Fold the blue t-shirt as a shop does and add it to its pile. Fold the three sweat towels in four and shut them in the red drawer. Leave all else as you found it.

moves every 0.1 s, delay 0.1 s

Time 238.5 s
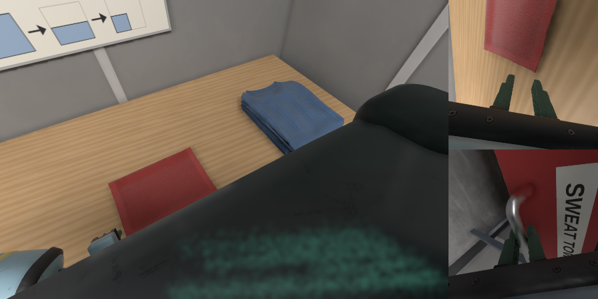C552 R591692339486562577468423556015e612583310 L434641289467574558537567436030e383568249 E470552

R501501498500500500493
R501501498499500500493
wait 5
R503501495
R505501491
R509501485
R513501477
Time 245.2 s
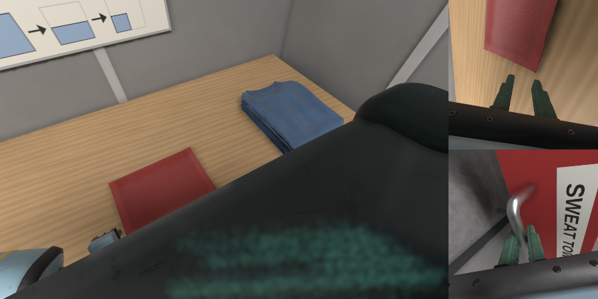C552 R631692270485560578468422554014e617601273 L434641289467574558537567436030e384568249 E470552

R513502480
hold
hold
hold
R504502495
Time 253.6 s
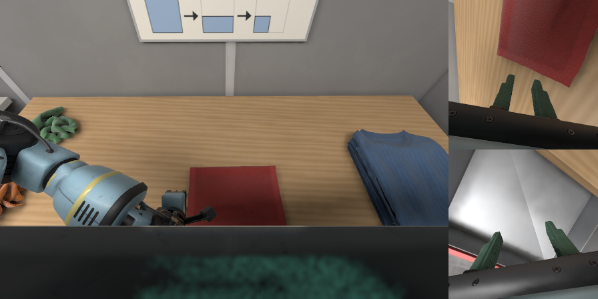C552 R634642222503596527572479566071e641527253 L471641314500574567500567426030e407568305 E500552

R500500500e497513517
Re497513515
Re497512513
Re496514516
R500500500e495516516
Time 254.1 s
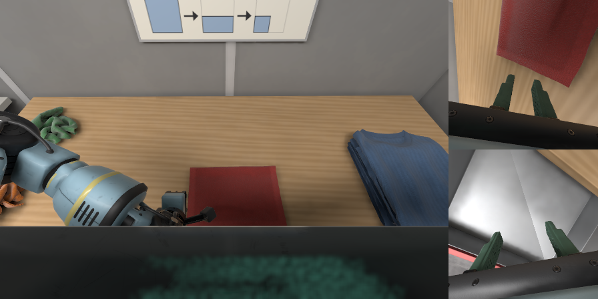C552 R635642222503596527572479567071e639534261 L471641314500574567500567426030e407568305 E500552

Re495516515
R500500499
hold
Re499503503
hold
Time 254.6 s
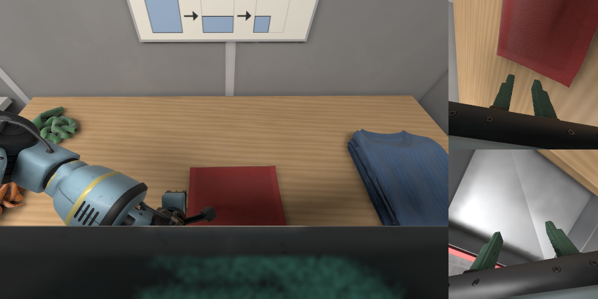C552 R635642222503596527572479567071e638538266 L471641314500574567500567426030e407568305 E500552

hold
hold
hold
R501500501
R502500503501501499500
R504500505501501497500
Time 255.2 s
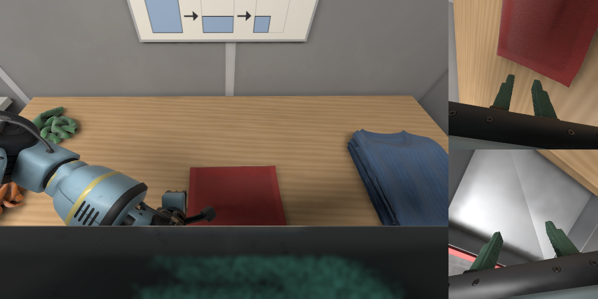C552 R635642223504596528572478566071e638539266 L471641314500574567500567426030e407568305 E500552

R505501507502501496500e501495498
R507501509503501496500e502492495
R508500511503501495500e502491494
R510499512503501494500e501492496
R511499514504502493500e501492496
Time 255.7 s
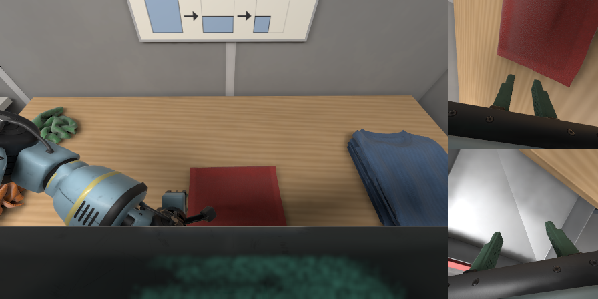C552 R640641228514594532571468563071e638535264 L471641314500574567500567426030e407568305 E500552

R512498515505502493500e501492495
R513498516504503492500e501490493
R514497517504504491500e502488490
R514496517505504491500e503489489
R515496517505504491500e502491491
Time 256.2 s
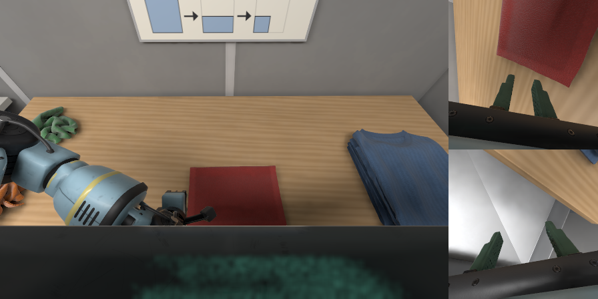C552 R647640237530587539568452555071e639529259 L471641314500575567500567425030e407568305 E500552

R515495517504505491500e502488488
R515494518504506491500e502488486
R514494516504507491500e502491488
R514493515504508491500e502492487
R513493515503508492500e503490483
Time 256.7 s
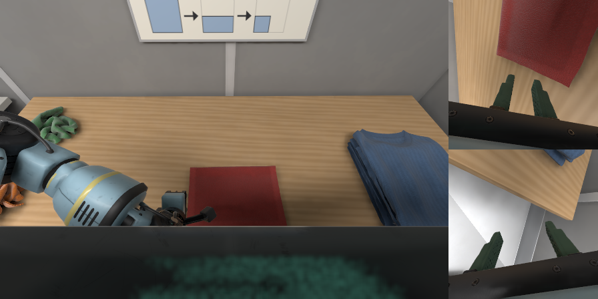C552 R655637247549577540565437542071e640524253 L471641315500574567500567426030e407568305 E500552

R511493514503509493500e503491482
R509494513503509494500e502493484
R508493512502509495500e502493480
R506495510501510496500e502496482
R503496510501510497500e503497481
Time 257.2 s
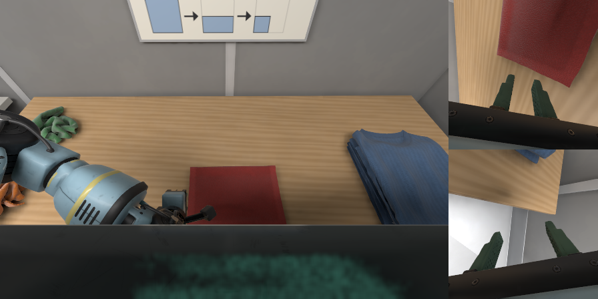C552 R659634252562571533564430530071e641520243 L471641314500574567500567426030e407568305 E500552

R500497511501510499500e502500483
R498496511501510500500e502499481
R495499510500510502500e502502482
R493498511500509503500e502502482
R490500512500508505500e502503483
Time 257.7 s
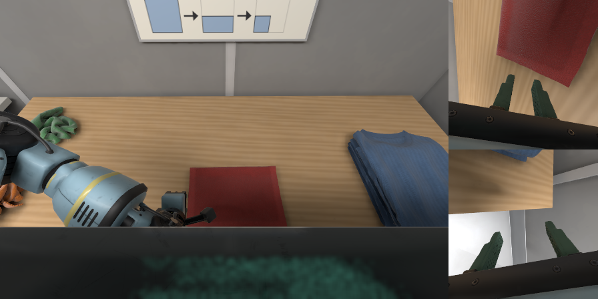C552 R657633258566572521571431516071e642520233 L471641314500574567500567426030e407568305 E500552

R487501513500507506500e503505482
R485501513500507507500e502507486
R483499515500506508500e502506486
R480500515500505510500e501507487
R478498517500503510500e502507486
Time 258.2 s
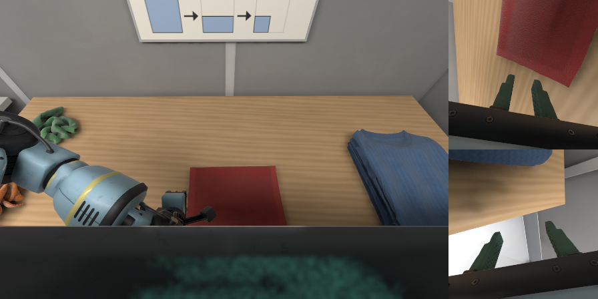C552 R649633266557581514581441507071e643523225 L471641314500574567500567426030e407568305 E500552

R477498517500502510500e502509489
R477496518501501511500e501508489
R475496518501501511500e501510493
R475494519501500511500e501510493
R475493518501498511500e501509493
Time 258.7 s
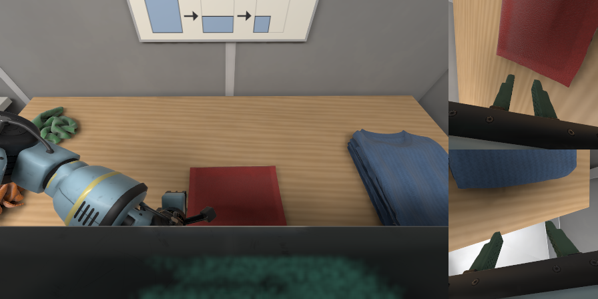C552 R636631275541590514591458505071e644528220 L471641314500574567500567426030e407568305 E500552

R474493517502497511500e501508494
R475491517502497510500e501509496
R476491516502497510500e501508496
R477490516502497509500e501508498
R478489515502496509500e501507497
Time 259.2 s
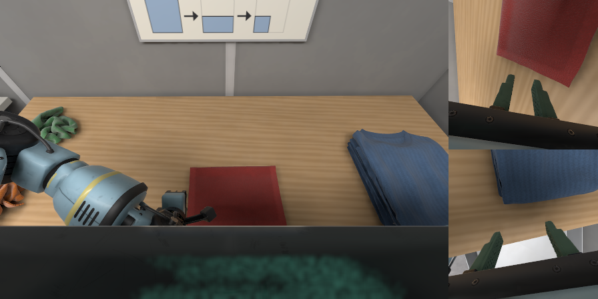C552 R621625286520596520597478509071e645533218 L471641314500574567500567426030e407568305 E500552

R479489513502496508500e501507498
R481489512502496507500e501506499
R483490510502496507500e500505499
R485491509502497506500e500505499
R486491508502497505500e501504498
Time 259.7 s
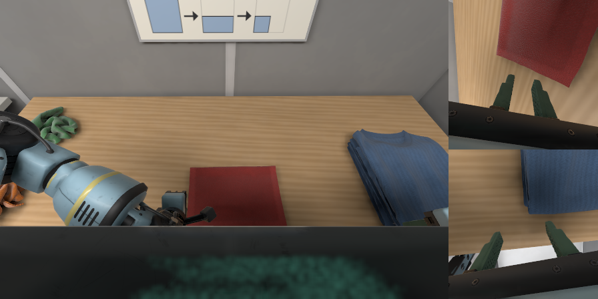C552 R612620291507597524598489515071e645536217 L471641314500574567500567426030e407568305 E500552

R488492507502497504500e501503499
R491493505501497503500e501502499
R493495504501498503500
R495497503
R497498502500499501500
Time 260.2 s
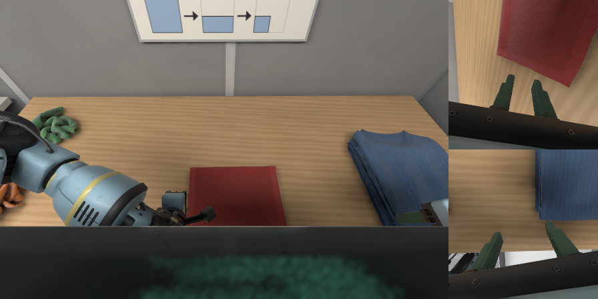C552 R608617294501596526598494519071e645538217 L471641314500574567500567426030e407568305 E500552

R498499501
hold
hold
R494502502500501501500 L500499503498503500503
R487504506 L500498506496507501506
R479507510499501500500 L500497509494512501500e483484497
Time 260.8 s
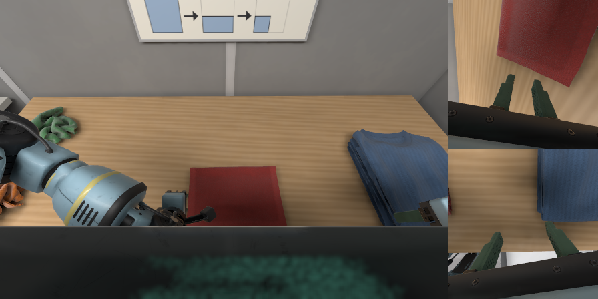C552 R605617295499597526598496519071e645539220 L471641315502576565497566424036e405565305 E500552

R473510512498502500500 L500496511493515501504e476484493
R471510513498502501500 L500496512493516501500e478480493
R471510513499502501500 L500495513493516501503e483475495
R471510513499502501500 L499495512492517502500e484477494
R471511513499502501500 L499495511492517502504e485482494
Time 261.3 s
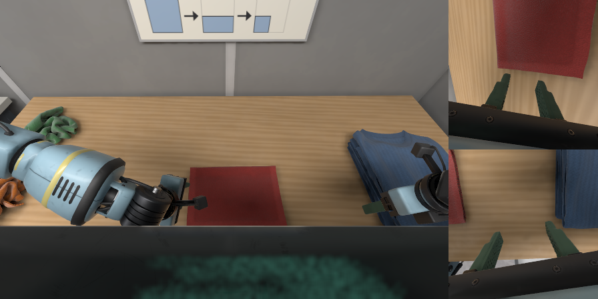C552 R591622302499597524599497516071e645550240 L472639321516584552473555421043e395555302 E500552

R471510513499502501500 L499495512492516501500e489481495
R471510513498502501500 L499495512492516501504e493482497
R471509513498502501500 L500494512492516501500e495484498
R471511513498502501500 L500496511492516502504e498487499
R470510512499502501500 L502496511492517502500e503489501
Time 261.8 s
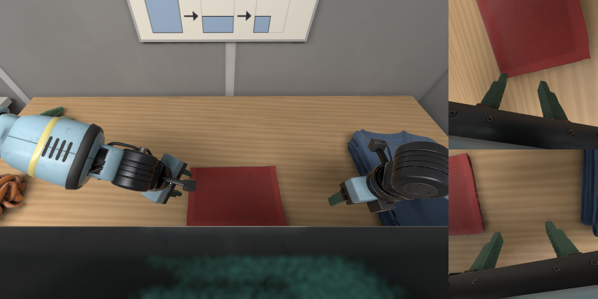C552 R575628309498598521599499512071e639561259 L471636327527591532448542425055e391546300 E500552

R468509509499502501500 L506497511493517501500e508491505
R466510505 L511500510493516503500e517493511
R464509503499502500500 L515501510494517505505e526493515
R463507501 L521502510496517506500
R461508498499502501500e472516528 L524506509496517506503
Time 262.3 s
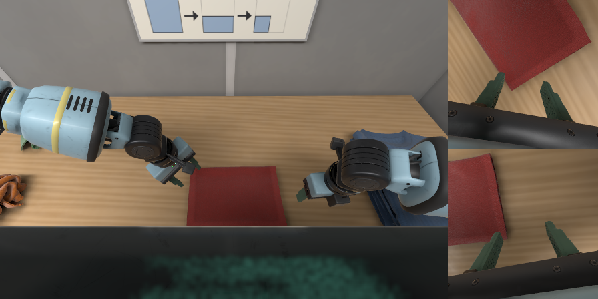C552 R556633313499598519600500508071e627571276 L477635333528595512425529441060e402542306 E500552

R460508496499502501500e470516527 L527506509496517506500
R460508496500502500500e467517525 L527506509496516507503
R460508496500502500500 L528507509496516507500
R460507496499502500500 L527506509496517506500
R460508495499502500500 L527506509496517506500
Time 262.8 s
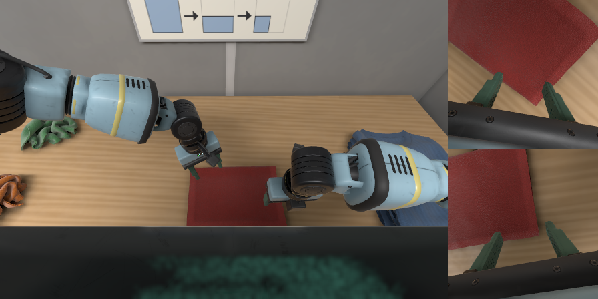C552 R535637311499598518600500504071e609581289 L492639338517598497407515465066e423548313 E500552

R459508495499502500500 L527506510496516506505
R460508495499502500500 L527506510496516506500
R462508496499502500500e463511512 L526506510497516506500
R468506497500502501500e469507509 L521504508498513505500
R477504498 L515503506498509504500
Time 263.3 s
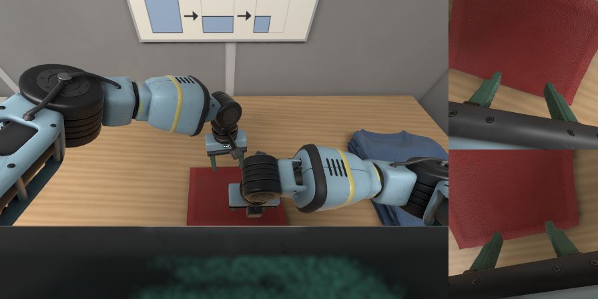C552 R513642309500599516600500500071e589588296 L506642343503599486400502494071e447556312 E500552

R488502498 L508502503499505502500
R496501499499500500500
hold
hold
R502510501 L500510500500499500500
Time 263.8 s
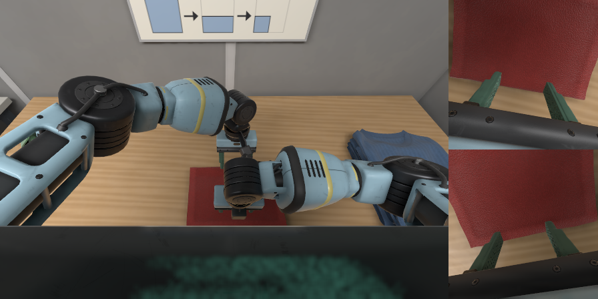C552 R509643308500599516600500500071e586589297 L509642344500599484400500500071e451558312 E500552

R503520502500499500500 L500519499500498500500
R504524503500498500500 L501524498500498500500e507514496
R503522503501498500500 L501522500e508512496
R502520502 L501520499500499500500e508512495
R501516501500499500500 L501517499500499500500
